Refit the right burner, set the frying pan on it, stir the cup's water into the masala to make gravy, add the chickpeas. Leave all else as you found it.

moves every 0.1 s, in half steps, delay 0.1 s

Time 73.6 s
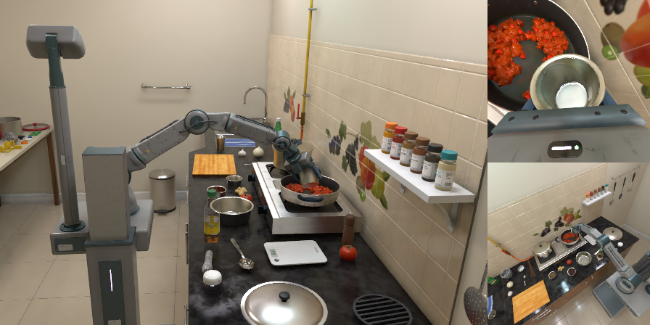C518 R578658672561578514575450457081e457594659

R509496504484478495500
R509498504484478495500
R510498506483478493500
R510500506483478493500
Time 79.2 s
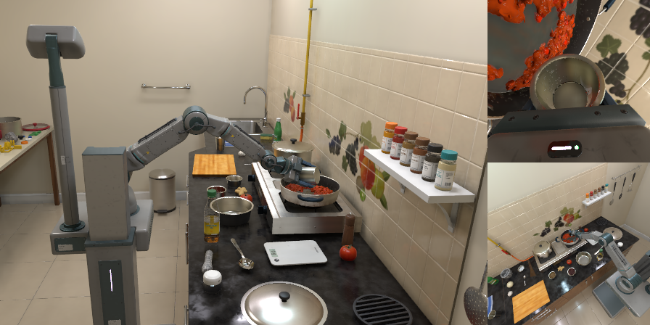C518 R583657683590538520517425564080e455591654

hold
hold
hold
hold
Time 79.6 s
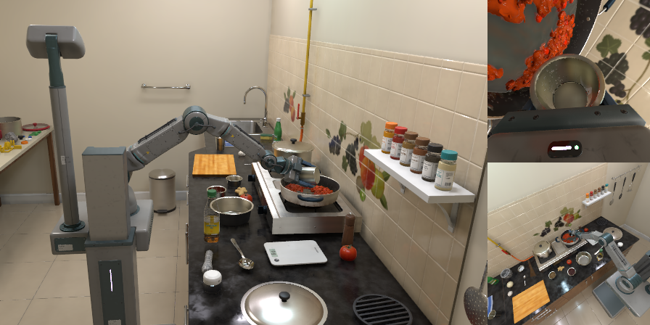C518 R583657683590538520517425564080e455591654

hold
hold
hold
hold
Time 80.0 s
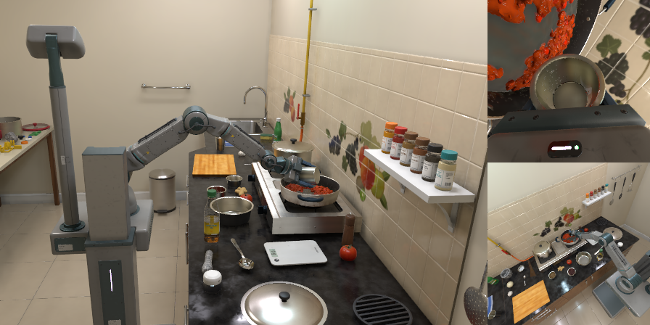C518 R583657683590538520517425564080e455591654

hold
hold
hold
hold
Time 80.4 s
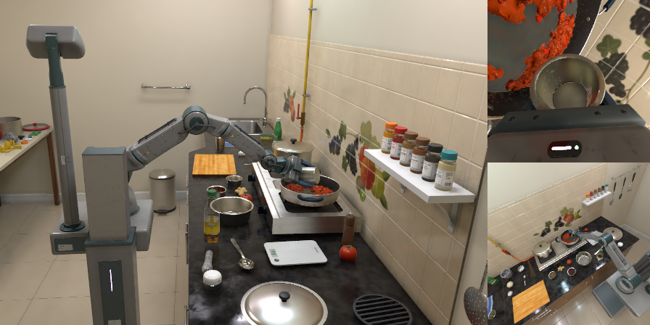C518 R583657683590538520517425564080e455591654

hold
hold
R498498496507506505500
R497496490516514510500
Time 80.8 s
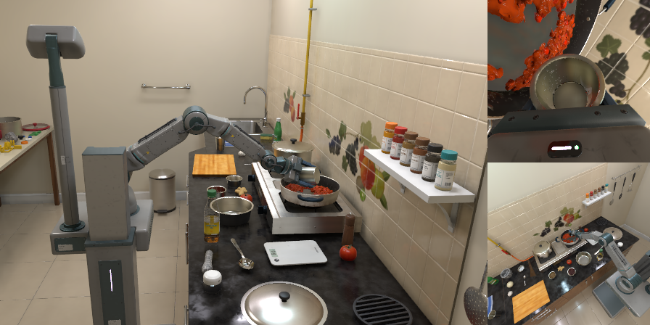C518 R583657683590538520517425564080e455591654

R495494487527522517500
R493494483534530523500
R491494482542536528500
R490494480546540528500
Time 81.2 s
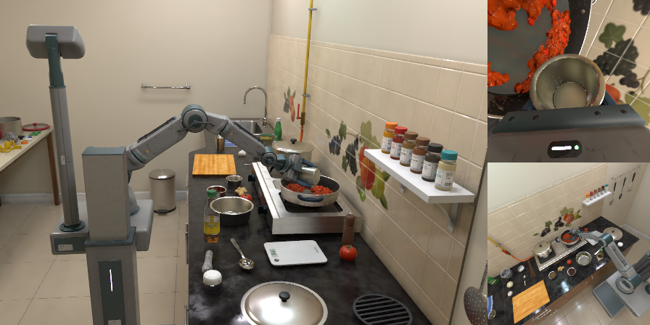C518 R582657680588545515533418547080e454589657

R489494479547540530500
R490494480547540530500
R490496480545540531500
R489496483545540531500e500510522
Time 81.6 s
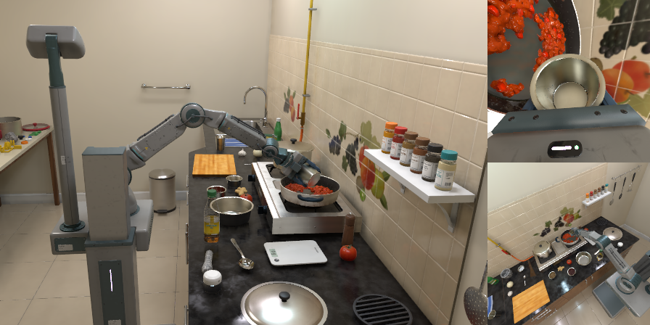C518 R580656677581558509558419507080e451588665

R489494483547540530500
R488492481546540528500
R486494482547540525500
R485494485550540522500
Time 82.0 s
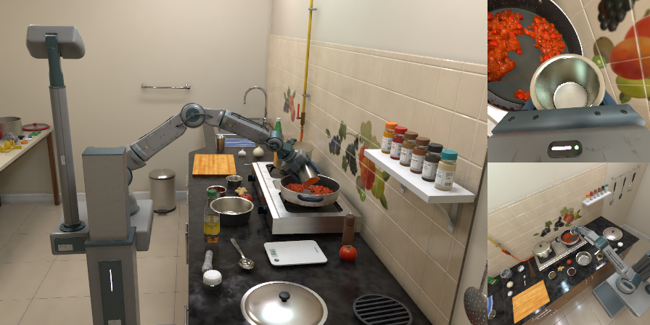C518 R578655673570571509569437464080e452590668

R482494487551542516500
R478492489551542507500
R474494493551544498500
R473492496551544494500
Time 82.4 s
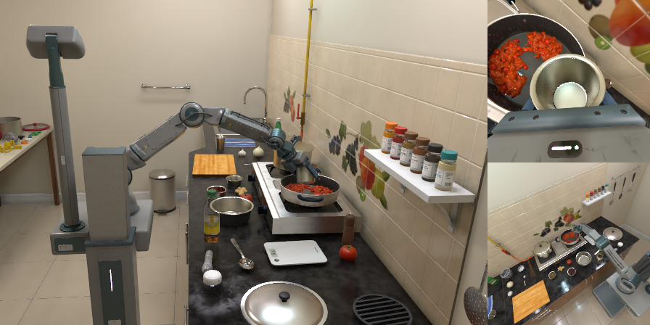C518 R574654671565574516559464428080e451588665

R469492509547540491500
R466490526541532492500
R462488556531522495500
R459486582523512497500
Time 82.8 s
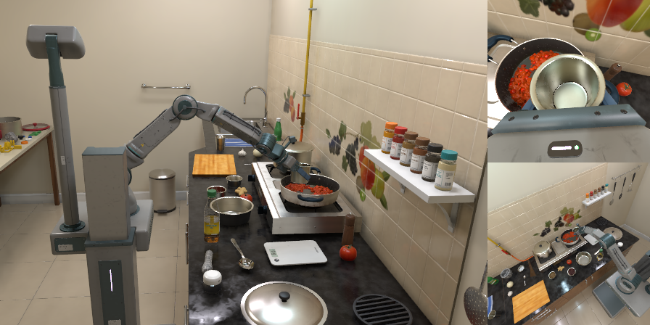C518 R568652672574564520534490407080e444579660

R458488610514500497500
R459492625506492499500
R464504634502486499500
R470520637500484500500
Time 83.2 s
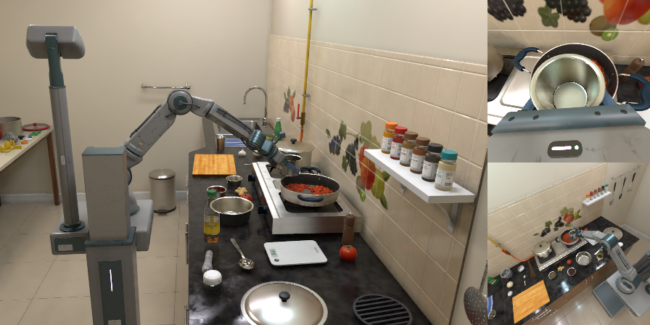C518 R560650692576560525532500405080e439575664

R480538630500482500500
R487548626500482500500
R494560623500480500500
R498568621500480500500
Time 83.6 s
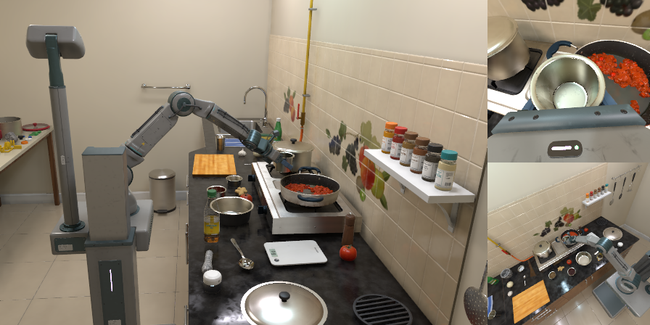C518 R556657719572560534542500409080e440579674

R502572612502482499500
R503570602502484499500
R508560577502488499500
R511552555500492500500
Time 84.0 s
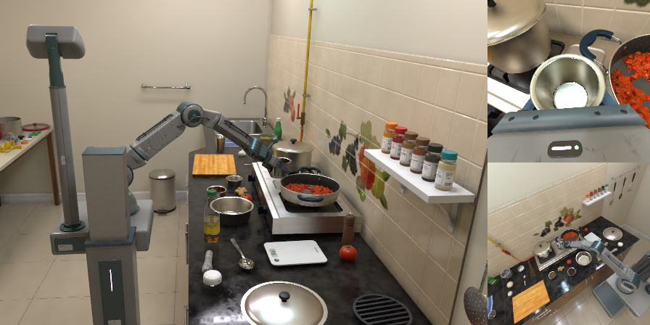C518 R556671742567560543553500415080e448593682

R516546535500496500500
R517544520
R514538509
R508528503
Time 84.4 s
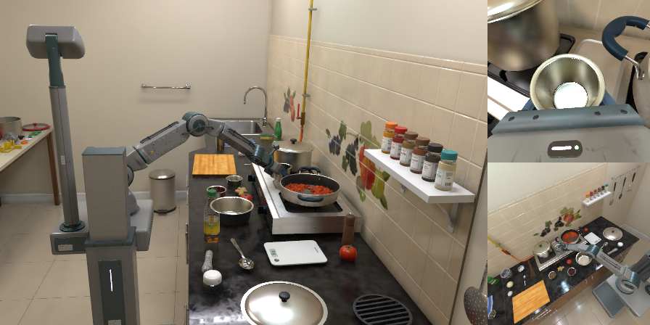C518 R559681750565561545557500418080e452604688

R503514501
R499506498500500500530
hold
R499498498
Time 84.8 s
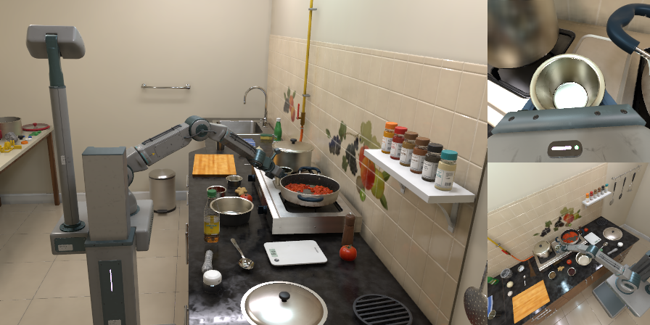C518 R560685751565560545557500418082e454607687

hold
hold
hold
R486484490
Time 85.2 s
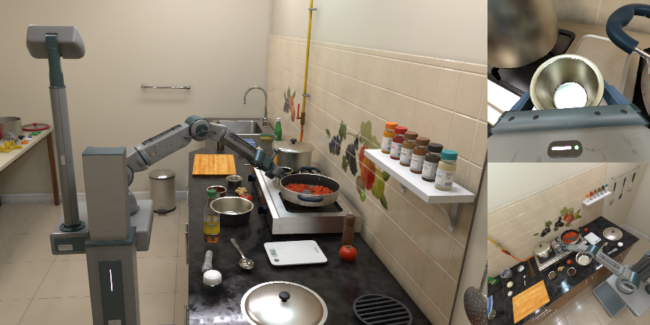C518 R560685751565560545557500418110e454607687

R468466478
R454440468
R449430463
R452432460496496502500
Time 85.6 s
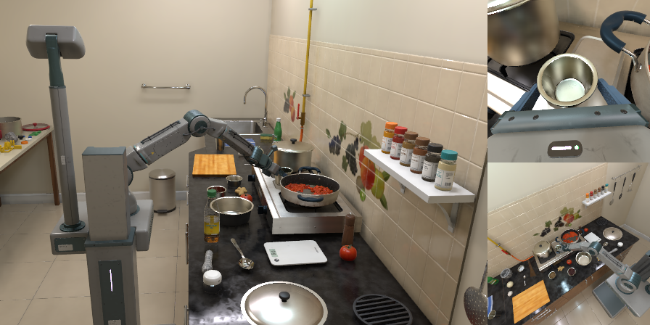C518 R555679747566560545557500418110e453598679

R458442450492494506500e441426499
R463450434489490513500e434434521
R463458420484488517460
R464462404481484519460
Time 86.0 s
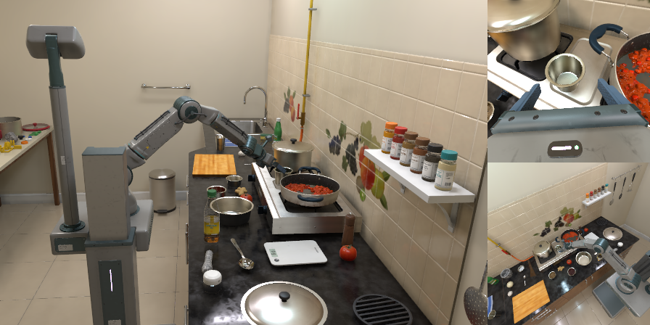C518 R546667737561565545560499420110e443583675

R462466393477482521460
R460468381474480525463
R458472371472478528500
R454480364468474530500
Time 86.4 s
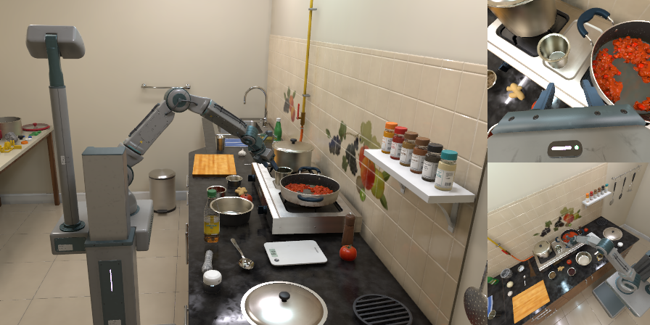C518 R538660717546578541569497428040e434574674

R454492359467470528500
R450512361466466526500
R449530362466464525500
R449546367465462523500
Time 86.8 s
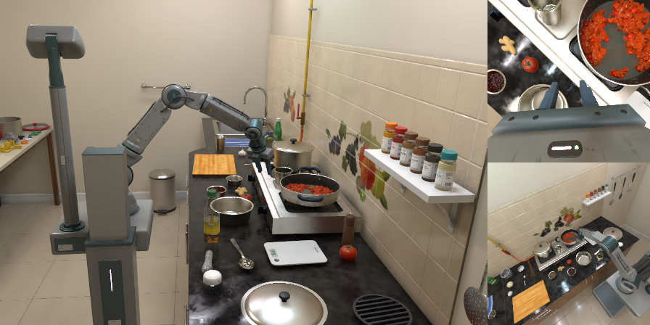C518 R528658690523593530583497444040e433571668

R449560371464460521500
R450572377465458518500
R451580384466456518500e524518490
R454586391467456515500e528522492
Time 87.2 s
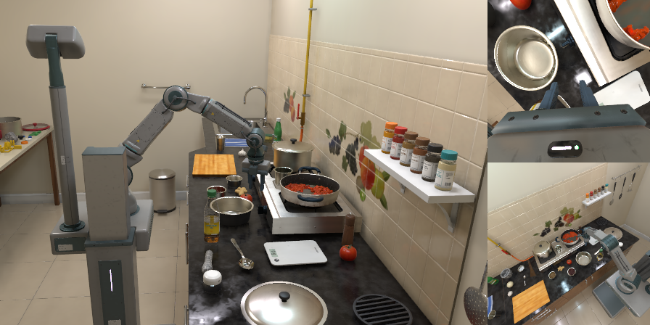C518 R518669664504599510595499469040e436573665

R456590394467458515500e529526499
R455592397469458514500
R456590399469458514500
R460584401471460513500
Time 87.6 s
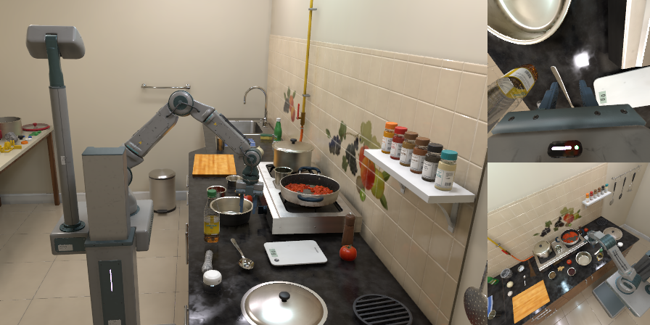C518 R509687642494599487600506498040e442578664

R464578413474464511500
R474560432481474507500
R480540454487482505500
R490518476492490502500
